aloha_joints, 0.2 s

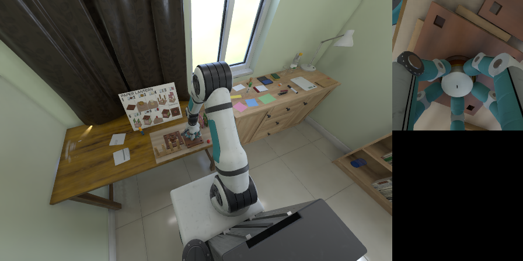R joints 4 40 112 2 28 21, 539 -26 807, -1 1 -100, 90 -43 -1, 36, tips 0 -27 146, 25 -9 146, 15 20 146, -15 21 145, -25 -8 146. Torso joints 683. Base. Head -22 53. Camera 11 159 1621, 56 -22 -80, -37 -93 0
[0.062, 0.692, 1.959, 0.027, 0.496, 0.363, 0.23, 0.000, -0.027, 0.146, 0.025, -0.009, 0.146, 0.015, 0.020, 0.146, -0.015, 0.021, 0.145, -0.025, -0.008, 0.146, 0.683, 0.000, 0.000, 0.000, -0.381, 0.928]

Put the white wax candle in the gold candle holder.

[0.063, 0.695, 1.956, 0.027, 0.497, 0.362, 0.25, 0.000, -0.028, 0.146, 0.026, -0.010, 0.146, 0.017, 0.022, 0.146, -0.016, 0.022, 0.146, -0.027, -0.009, 0.146, 0.683, 0.000, 0.000, 0.000, -0.380, 0.928]
